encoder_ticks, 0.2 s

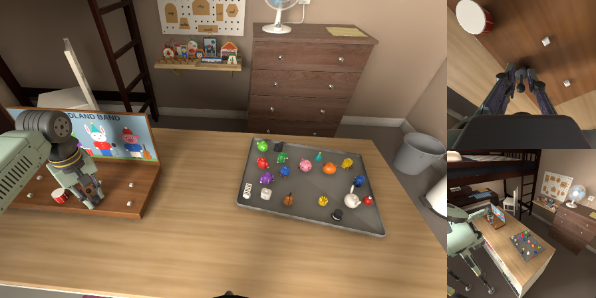R joints -98 94 85 96 86 94 128, 569 408 846, 0 0 -100, 81 -59 0, 22. Torso joints 618. Base. Head 5 42. Camera 239 7 1355, 74 6 -67, 9 -100 0
935,3113,3019,3138,3029,3121,3501,22,618,0,0,2048,2104,2526

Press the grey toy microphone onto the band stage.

934,3112,3019,3137,3028,3120,3516,18,618,0,0,2048,2105,2526
